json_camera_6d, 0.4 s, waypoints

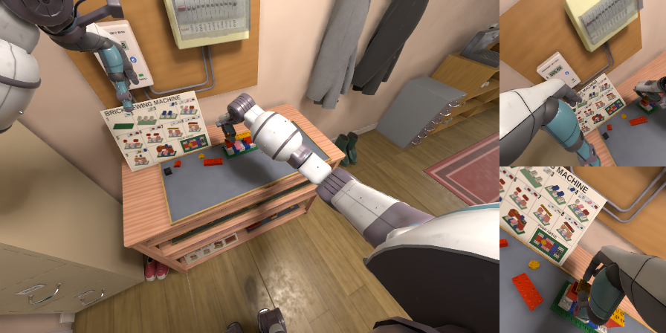R -106 -148 893, 0 63 78, -48 -68 55, 14, tips 24 34 134, 26 80 135, 9 56 79. L -324 -204 478, 0 62 78, 33 74 -59, 119, tips 22 14 152, 30 -130 154, 6 -130 154. Camera 1497, 0 -62 -78
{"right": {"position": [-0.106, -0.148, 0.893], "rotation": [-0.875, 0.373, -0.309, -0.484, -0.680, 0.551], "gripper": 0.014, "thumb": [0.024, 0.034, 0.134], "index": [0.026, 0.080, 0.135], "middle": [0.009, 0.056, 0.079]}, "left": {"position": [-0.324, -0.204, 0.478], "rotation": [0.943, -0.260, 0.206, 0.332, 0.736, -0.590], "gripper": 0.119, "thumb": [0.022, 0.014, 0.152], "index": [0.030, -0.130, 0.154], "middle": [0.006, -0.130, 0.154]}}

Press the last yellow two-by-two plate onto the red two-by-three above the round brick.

{"right": {"position": [-0.109, -0.144, 0.901], "rotation": [-0.885, 0.366, -0.289, -0.466, -0.692, 0.551], "gripper": 0.000, "thumb": [0.025, 0.041, 0.130], "index": [0.027, 0.074, 0.132], "middle": [0.009, 0.056, 0.079]}, "left": {"position": [-0.323, -0.204, 0.478], "rotation": [0.943, -0.260, 0.206, 0.332, 0.736, -0.590], "gripper": 0.119, "thumb": [0.022, 0.014, 0.152], "index": [0.030, -0.130, 0.154], "middle": [0.006, -0.130, 0.154]}}
